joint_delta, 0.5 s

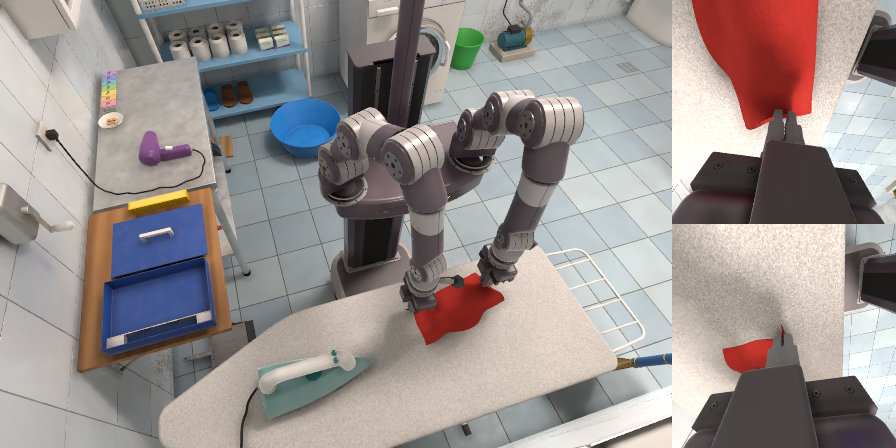R joints -18 29 24 111 0 15 110, 378 -87 124, 1 0 -100, -100 5 -1, 2. L joints -11 36 9 126 -2 10 -79, 365 130 127, 0 1 -100, -100 4 0, 6. Torso joints 751. Base. Camera 729 -378 1118, -55 13 -82, 27 96 -2

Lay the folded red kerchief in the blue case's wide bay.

R500501500499502500499502 L451475509529502484551540 B500500500
